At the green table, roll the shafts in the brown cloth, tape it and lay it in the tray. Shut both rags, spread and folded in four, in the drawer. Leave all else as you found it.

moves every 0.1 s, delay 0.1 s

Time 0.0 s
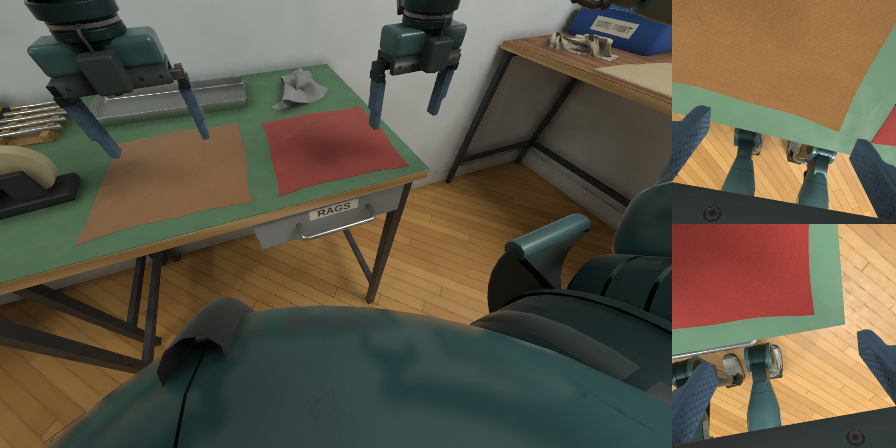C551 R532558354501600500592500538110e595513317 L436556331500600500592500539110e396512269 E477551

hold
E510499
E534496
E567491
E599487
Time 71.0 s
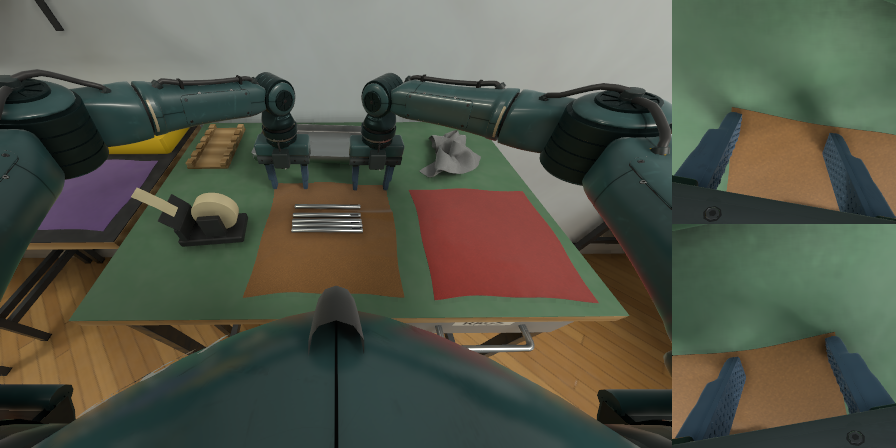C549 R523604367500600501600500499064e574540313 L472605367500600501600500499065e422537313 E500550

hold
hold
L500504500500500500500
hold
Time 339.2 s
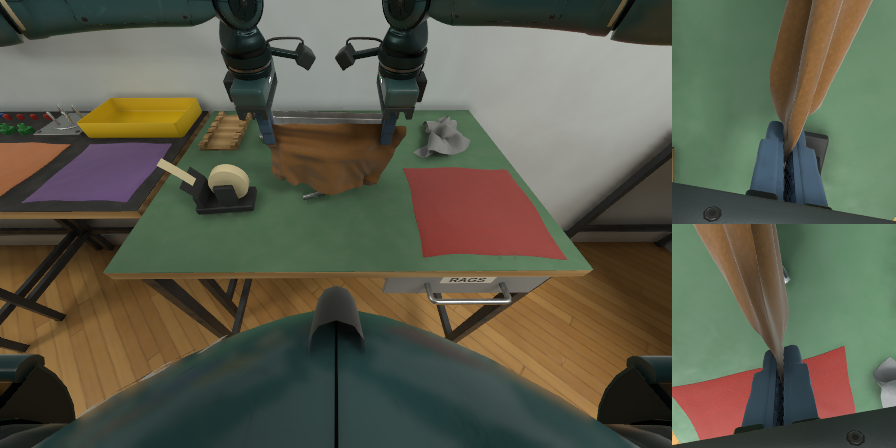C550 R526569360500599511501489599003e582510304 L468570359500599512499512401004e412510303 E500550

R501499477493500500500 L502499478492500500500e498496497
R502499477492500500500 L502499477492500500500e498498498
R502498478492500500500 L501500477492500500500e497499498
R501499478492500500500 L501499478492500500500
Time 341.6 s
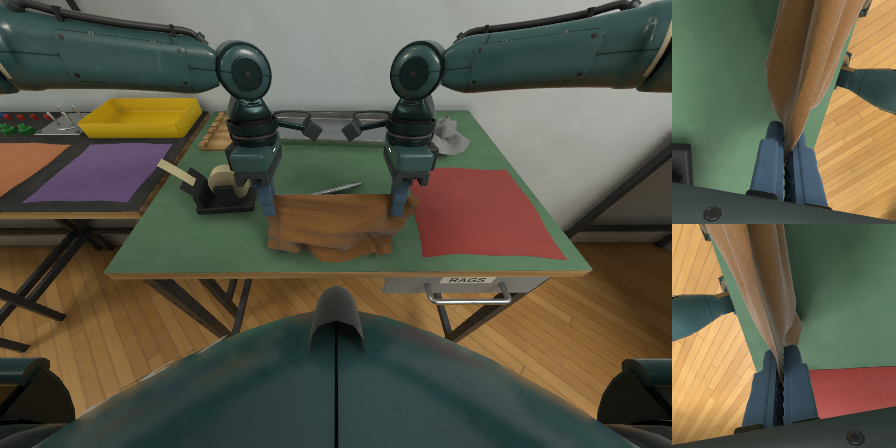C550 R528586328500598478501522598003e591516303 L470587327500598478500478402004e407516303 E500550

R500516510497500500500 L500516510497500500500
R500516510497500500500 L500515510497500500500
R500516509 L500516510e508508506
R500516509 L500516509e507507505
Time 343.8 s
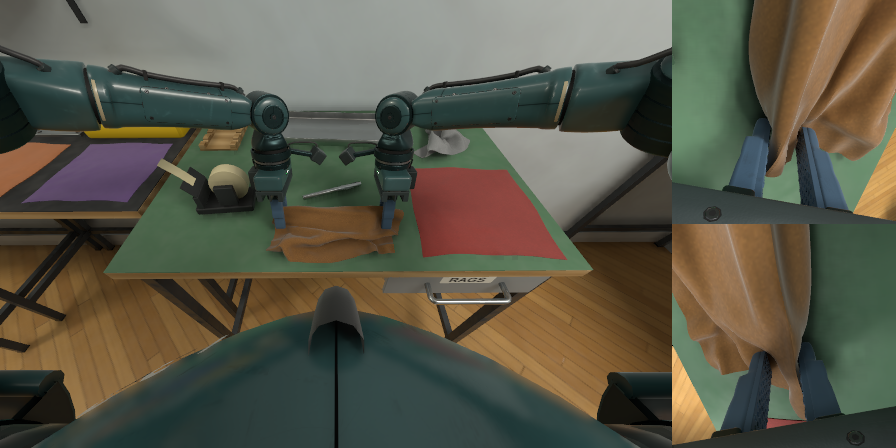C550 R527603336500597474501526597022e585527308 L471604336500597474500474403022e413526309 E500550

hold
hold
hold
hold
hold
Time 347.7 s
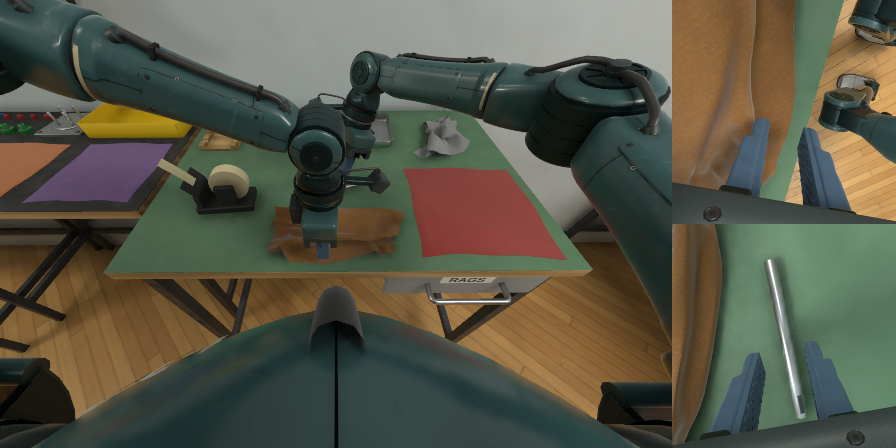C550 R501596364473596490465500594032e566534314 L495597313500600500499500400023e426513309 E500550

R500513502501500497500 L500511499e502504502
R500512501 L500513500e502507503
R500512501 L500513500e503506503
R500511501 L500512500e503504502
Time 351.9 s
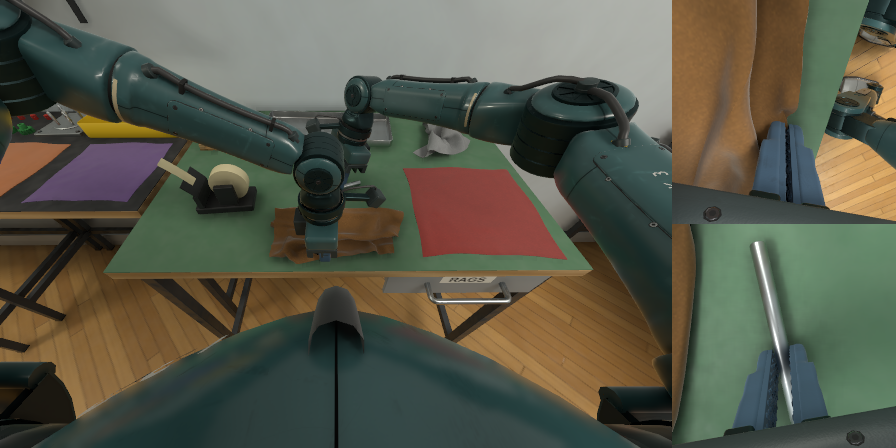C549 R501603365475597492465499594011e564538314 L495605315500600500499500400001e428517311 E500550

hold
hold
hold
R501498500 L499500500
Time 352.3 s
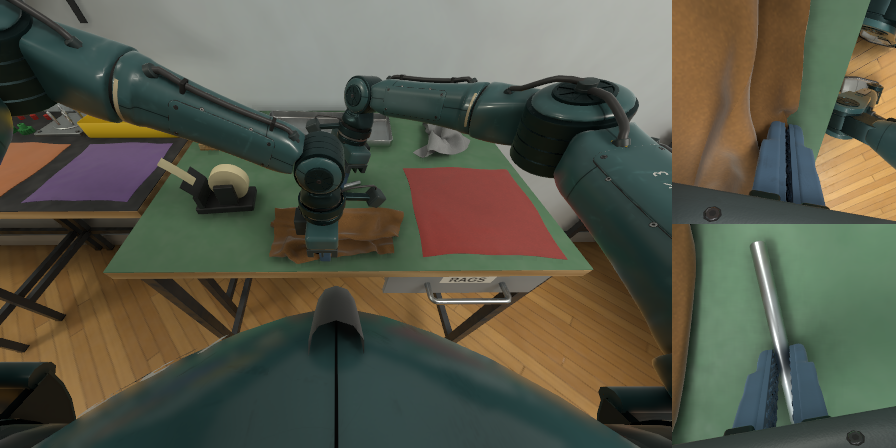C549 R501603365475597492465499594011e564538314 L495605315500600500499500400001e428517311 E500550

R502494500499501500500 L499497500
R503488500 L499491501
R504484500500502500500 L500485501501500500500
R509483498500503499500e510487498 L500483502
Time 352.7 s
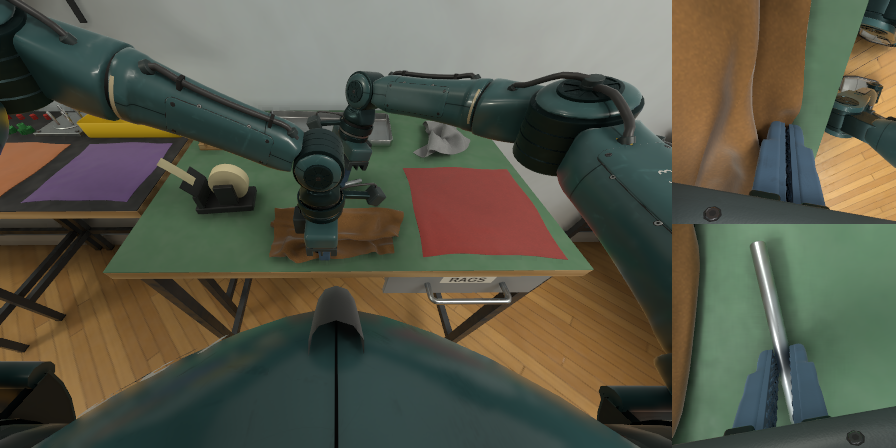C550 R502600365475596491466500594011e566536314 L495602315500600500499500400001e427515310 E500550

R515484496500504499500e516485497 L500484502
R519486494499504500500e522487495 L500485503
R521489494499504500500 L500487503
R521490494500504500500 L500488503
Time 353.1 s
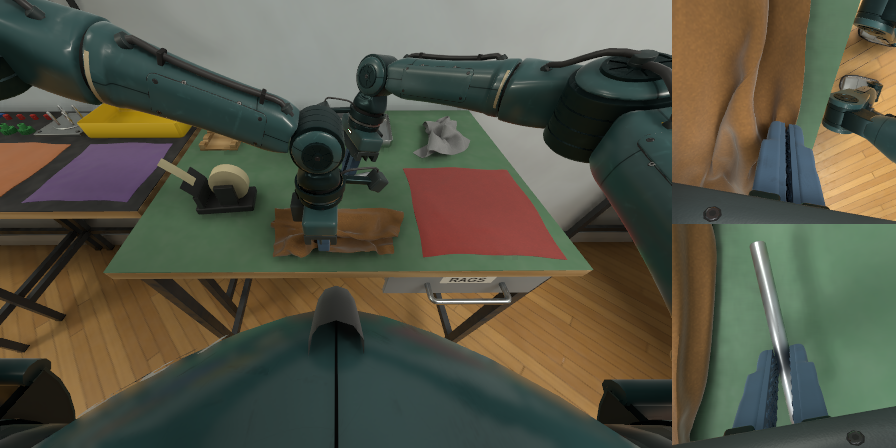C550 R509594363475597492472500596011e574531312 L495596316500600500499500400001e425512308 E500550

R521490493500505500500 L500488503
R521490493500505500500 L500487504
R522492493500504500500 L499487505
R522494492500504500500 L499488506500501499500
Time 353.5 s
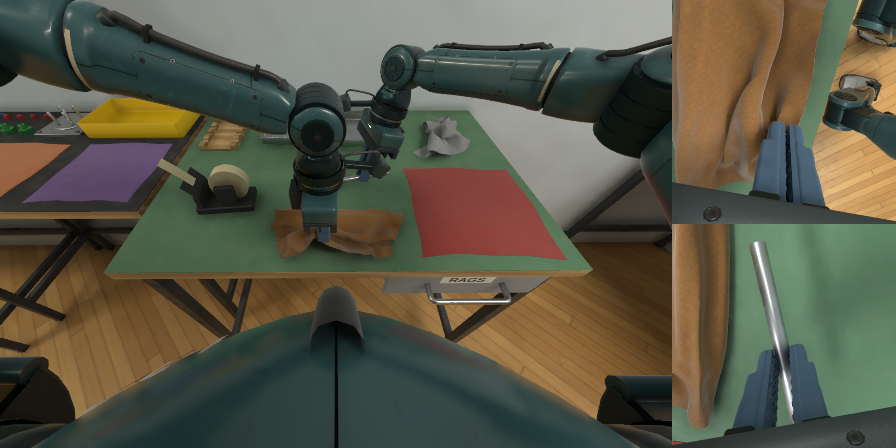C550 R518590360475597495479500598011e584528309 L495590318500600500499500400001e424511307 E500550

R521495490499504500500e522493489 L500488506500501497500
R521496489499503500500e520492489 L500488506500500497500
R521497490500503500500 L500488507500499497500
R522498490500504500500 L500488508500500497500e495497497
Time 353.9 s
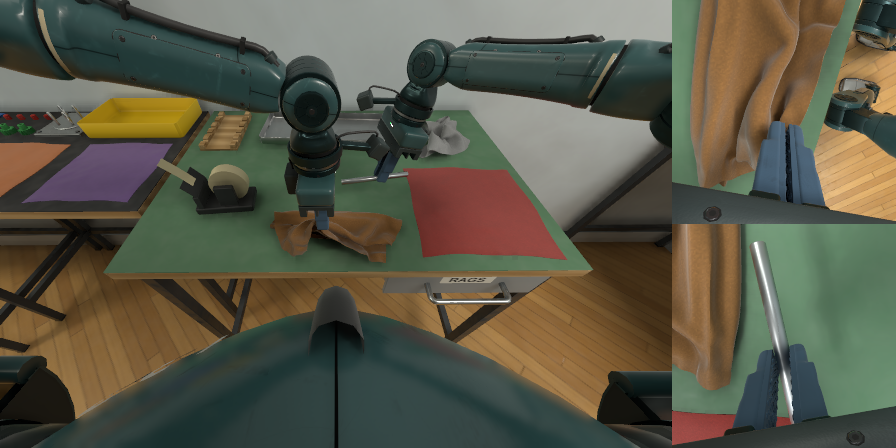C550 R527588355475597495484500599011e594525304 L495585321504600500499500400001e421510306 E500550

R521497490500504500500 L500489508500500497500e496496497
R521497489500504500500 L500489508500500497500
R521498489500503500500 L500489508500500497500
R521497488500503500500 L500489510500500497500
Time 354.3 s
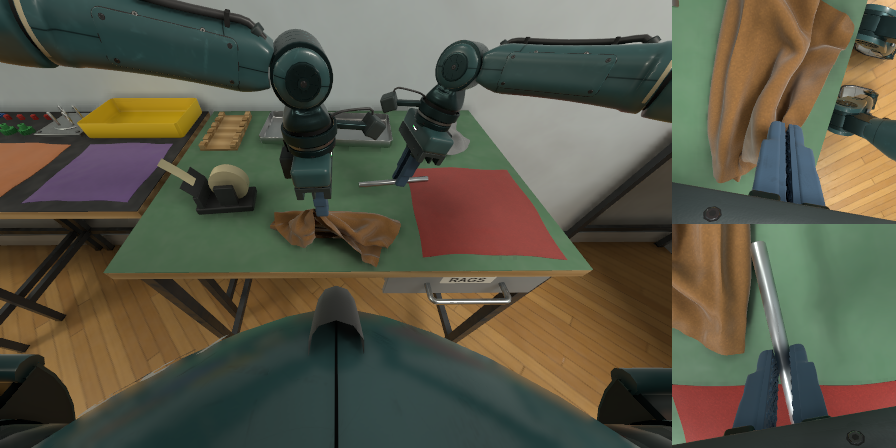C550 R537587351474597497490500599011e603525298 L495580324508600500499500400001e419509305 E500550

R520497486499504500500 L500489512500500496500
R518498484499504500500 L500489515500500495500
R516499483500504499500 L499488519500500494500
R516498482500504499500 L499489521500500493500
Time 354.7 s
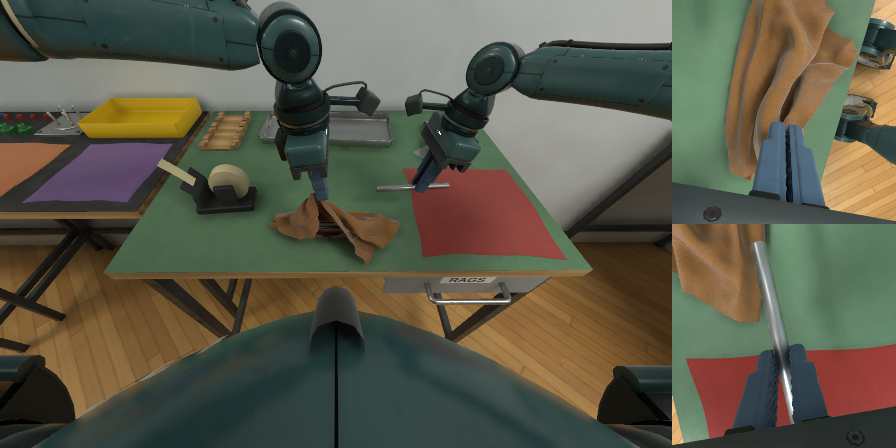C550 R545586344474597498495500600011e611525290 L495575330515599500499500400001e416510305 E500550

R515498482500504500500 L500491521500500493500
R511499484500504500500e513498484 L500494522500500493500e496506501
R507499487 L500497523500500493500e497506501
R504499490 L499500524500500493500
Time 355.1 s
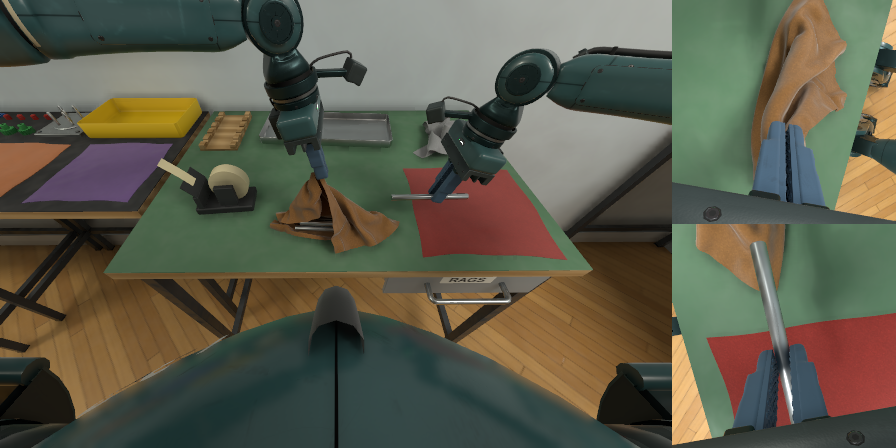C550 R550586337474597501501500600011e617524284 L494572340525597500499500400001e414514305 E500550

R503500492 L500502523500500493500
R502499493 L500503521500500493500
R501499494 L500503518500500494500
R501499496 L500502513
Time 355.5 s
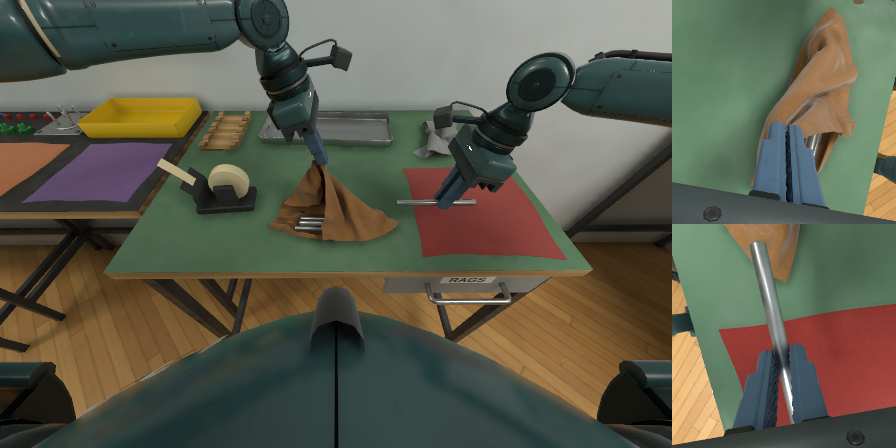C550 R551586333475597500501500600011e619525281 L494573349535594499499500400001e414519307 E500550

R501500498 L500502508501500498500
hold
hold
hold
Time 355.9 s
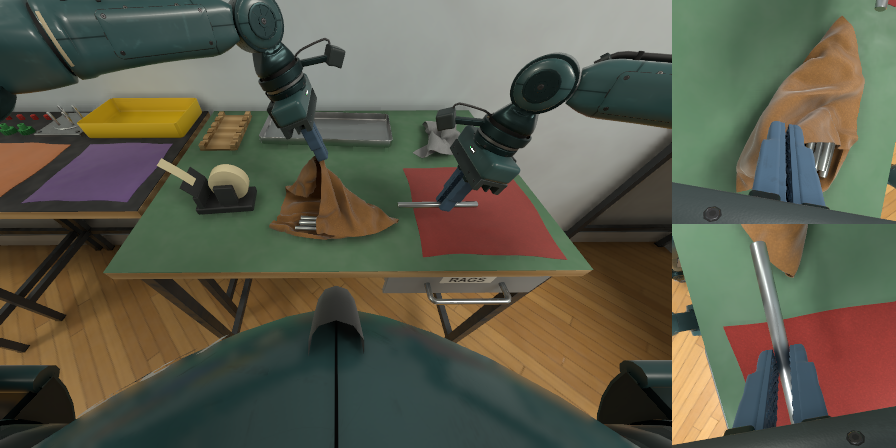C550 R552586333475597500501500600011e619525281 L494573352537593500498501400001e414520307 E500550

hold
hold
hold
hold
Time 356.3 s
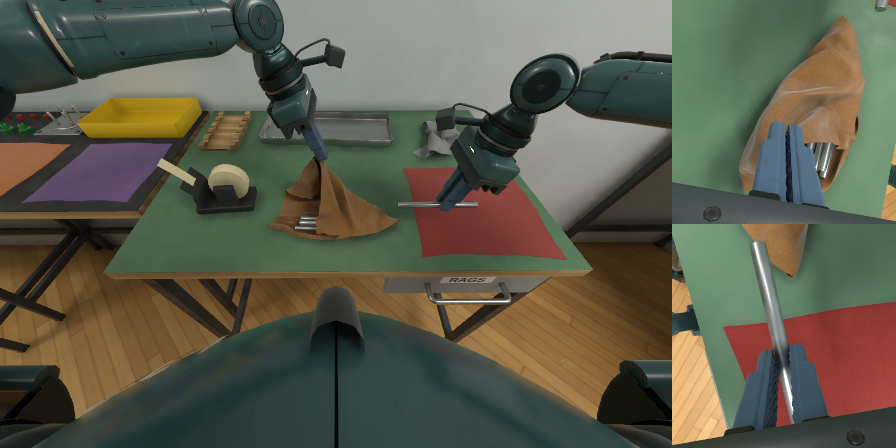C550 R552586333475597500501500600011e619525281 L494573352537593500498501400001e414520307 E500550

hold
L501500502
L503501505501500500500
L505503509503500500500
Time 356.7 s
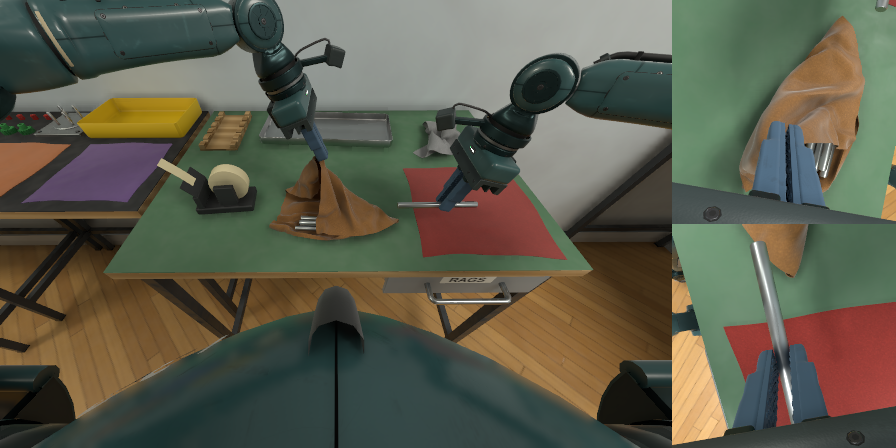C550 R552586333475597500501500600011e619525281 L494573353537593500499501400001e415520308 E500550

L506505513505500500500
L507506517507500500500e508500503
L509506519508500500500e509500503
L510506519508499499500e510502504
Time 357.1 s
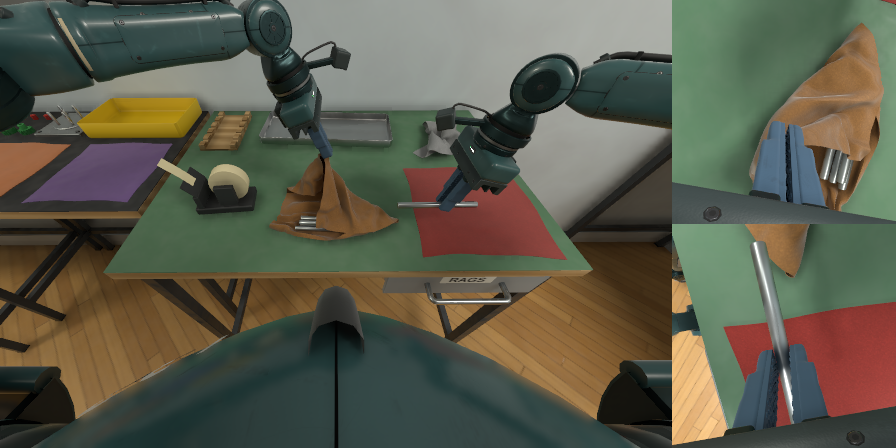C550 R552586333475597500501500600011e619525281 L497576359537592508498509400001e418521309 E500550

L509509519508499499500e510504505
L509511518508500500500e510503504
L509511517508500500500e510504504
L510513515508500500500
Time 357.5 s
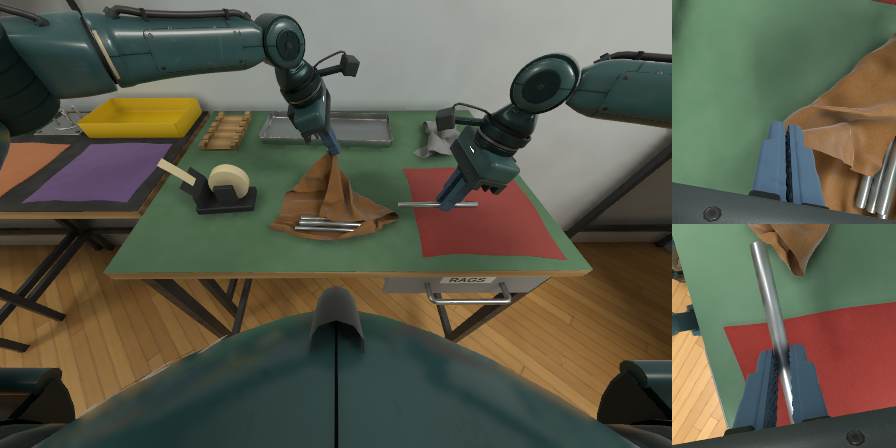C550 R552586333475597500501500600011e619525281 L502580367538591518499520402001e423523311 E500550

L509514515509500500500
L509513515509500500500
L509513514508500500500
L508513513507500500500
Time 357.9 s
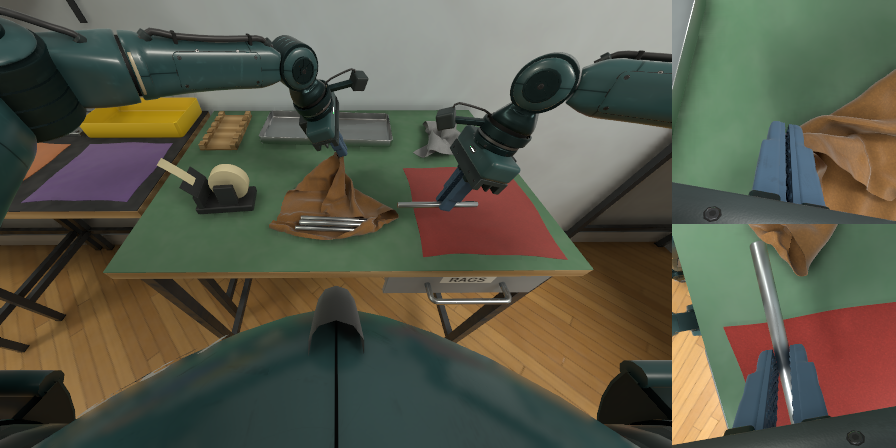C550 R552586333475597500501500600011e619525281 L506585374538588529499532405001e426526312 E500550

L507511511506499500500
L505506508505499500500
L503504505503500500500
hold
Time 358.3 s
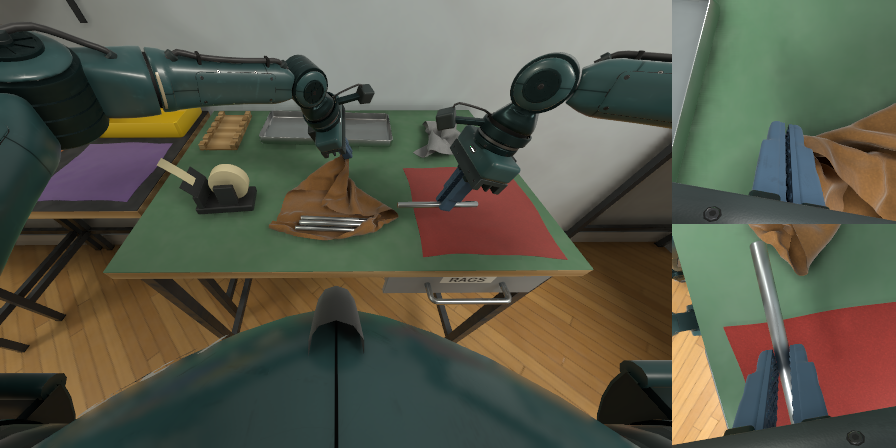C550 R552586333475597500501500600011e619525281 L508589378538585536499540408001e429527313 E500550

L500501501501500500500
hold
hold
hold
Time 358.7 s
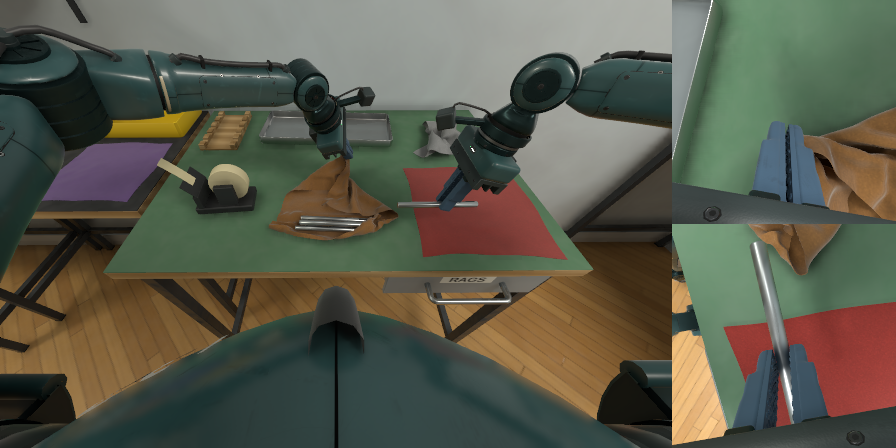C550 R552586333475597500501500600011e619525281 L509590378538585537499540409001e429528313 E500550

R496500500
R491500500
R483501501500501500500
R477501501
R473502501500501501500e485494516
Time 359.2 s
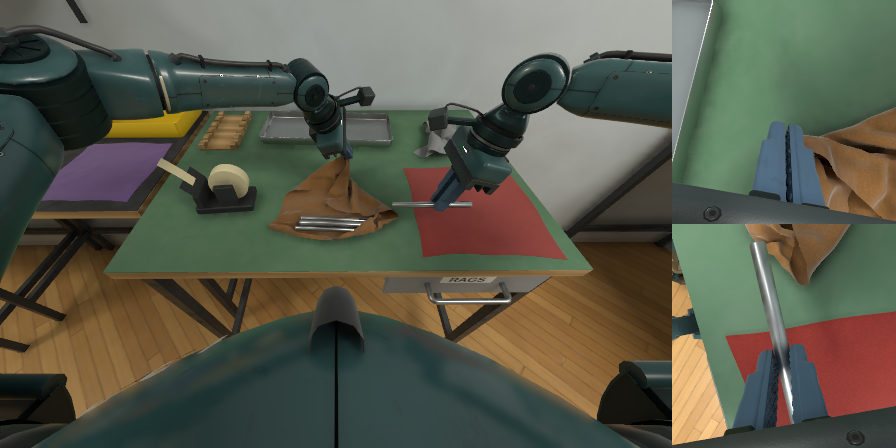C550 R546586333475597500502500600011e616524285 L509590378538585537499540409001e429527313 E500550

R472502502e483494517
R472502502e482495517
R472502502
R473502501500501500500
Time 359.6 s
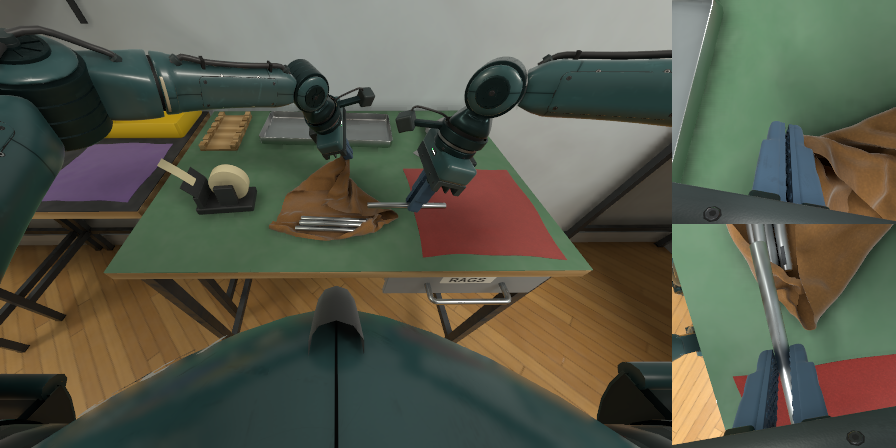C550 R534587334474597500503500600011e608522293 L509590378538585537499540409001e429528313 E500550

R475501501
R481500501
R488500501
R494500501
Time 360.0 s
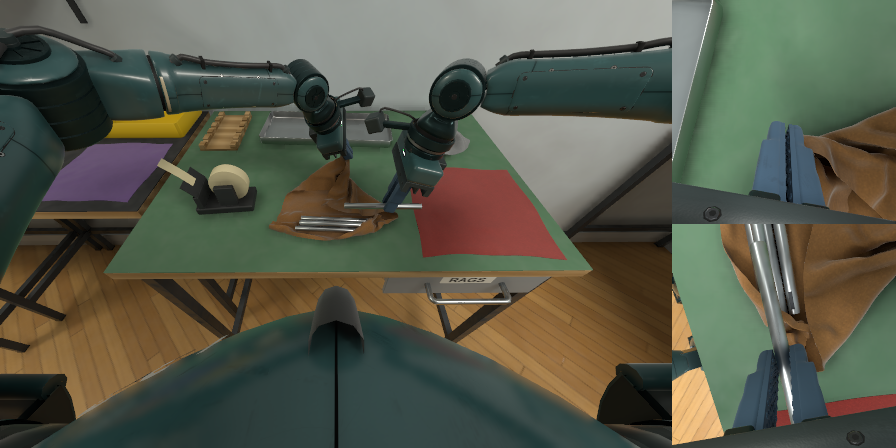C550 R525588334474597500504500600011e602522297 L509590378538585537499540409001e429528313 E500550

hold
hold
hold
R497501500
R492501500500501500500
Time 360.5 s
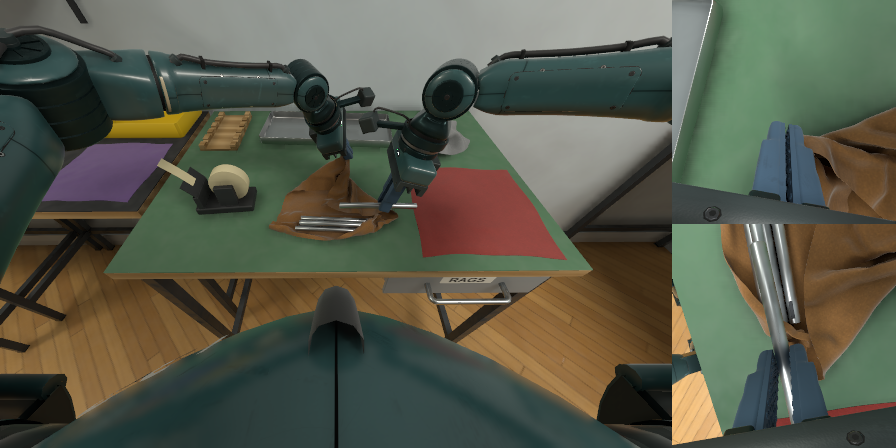C550 R524588335474597501504500600011e602522298 L509590378538585537499540409001e429528313 E500550

R484502501
R477503502e481497511
R473504503e479497512
R472504503501501501500e478499512
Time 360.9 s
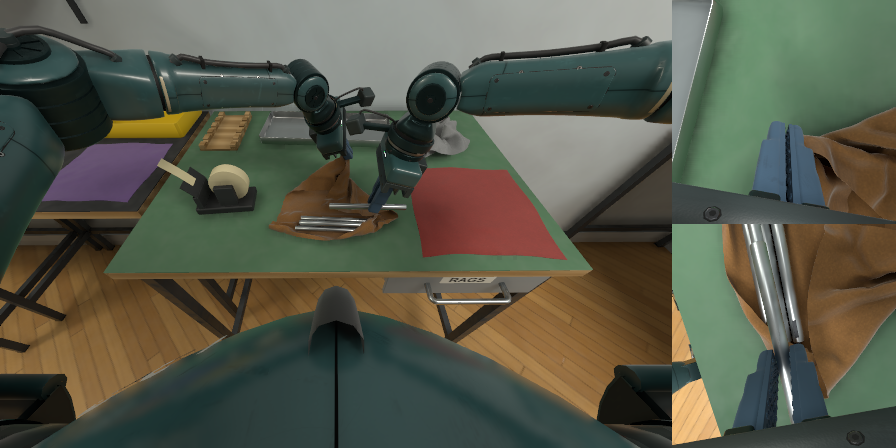C550 R516589335474597501505500600011e594521302 L509590378538585537499540409001e429527313 E500550

R473504502e478500511
R475504502
R482503502
R489501501500501500500
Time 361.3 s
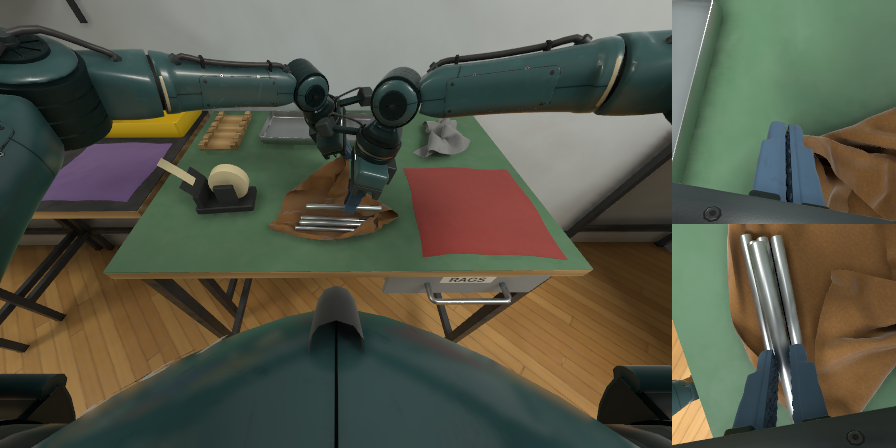C550 R505591336474596502505500600011e586521307 L509590378538585537499540409001e429527313 E500550

R495500500
hold
hold
hold
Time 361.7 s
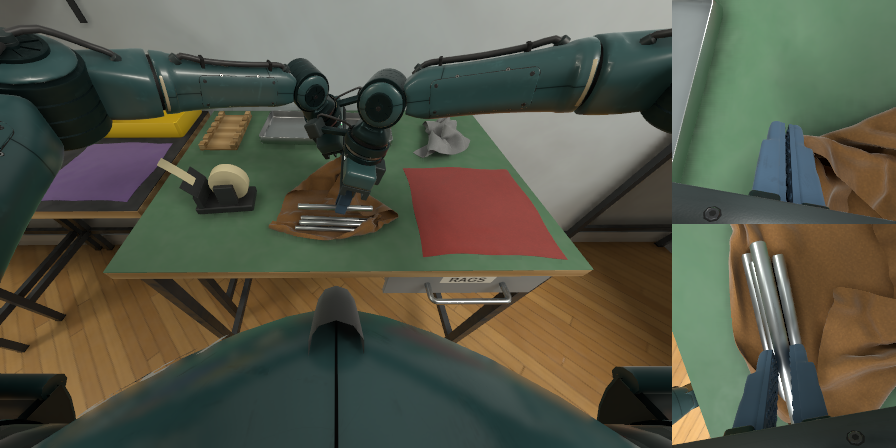C550 R503591337474596502506500600011e584521307 L509590378538585537499540409001e429527313 E500550

R500501500
hold
R499503500
R499504501
R499505501500499500500
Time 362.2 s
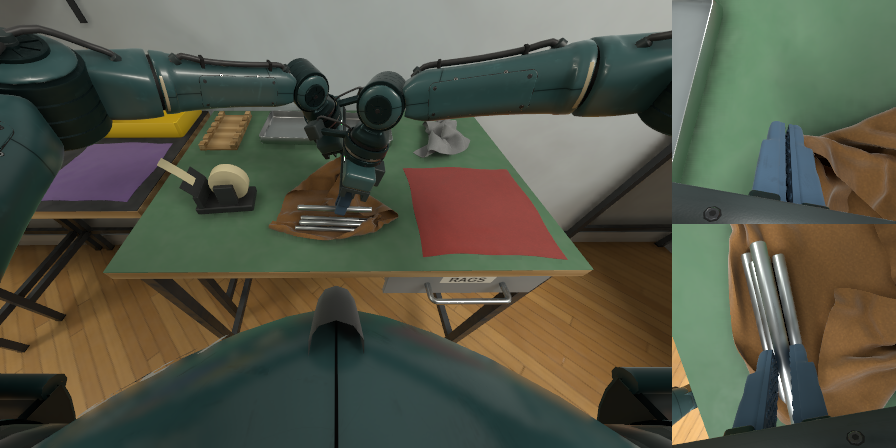C550 R503593337474597502506500600011e584522308 L509590378538585537499540409001e429528313 E500550

R499505501
R499505501
R499505501
R499505501
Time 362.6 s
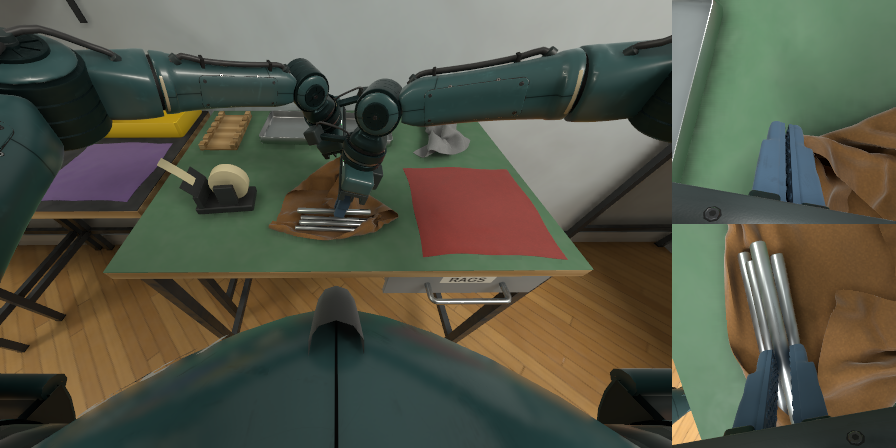C550 R502595337474597502505500600011e583523308 L509590378538585537499540409001e429528313 E500550

R499505500
R499505500
R499504500
R499502501
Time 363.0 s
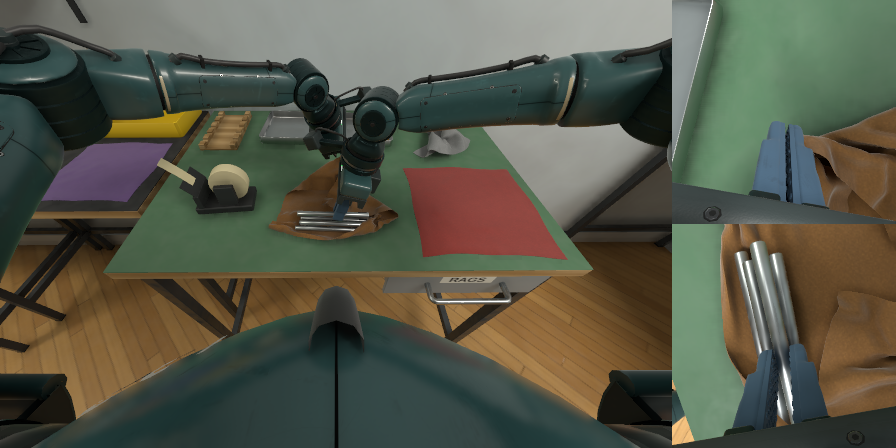C550 R502597337474597501505500600011e583525309 L509590378538585537499540409001e429528313 E500550

hold
R500500500
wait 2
R500500500500500500510
R500500500500500500507
